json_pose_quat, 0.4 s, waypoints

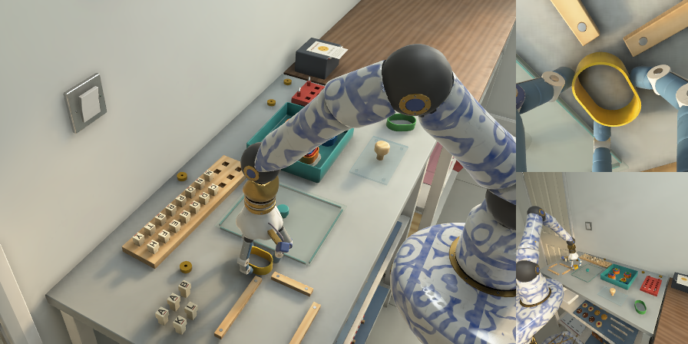R 484 152 19, 1 0 -100, 88 47 1, 56, tips 0 -35 147, 31 18 147, -32 19 147. Base. Camera 131 811 864, 37 -68 -64, -87 -49 2
{"arm": {"position": [0.484, 0.152, 0.019], "rotation": [0.004, 0.517, 0.856, 0.001], "gripper": 0.056, "thumb": [0.000, -0.035, 0.147], "index": [0.031, 0.018, 0.147], "middle": [-0.032, 0.019, 0.147]}, "base": [0.000, 0.000, 0.000]}

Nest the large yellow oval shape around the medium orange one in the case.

{"arm": {"position": [0.484, 0.152, 0.031], "rotation": [0.004, 0.512, 0.859, -0.002], "gripper": 0.041, "thumb": [0.000, -0.032, 0.146], "index": [0.026, 0.015, 0.145], "middle": [-0.027, 0.015, 0.145]}}
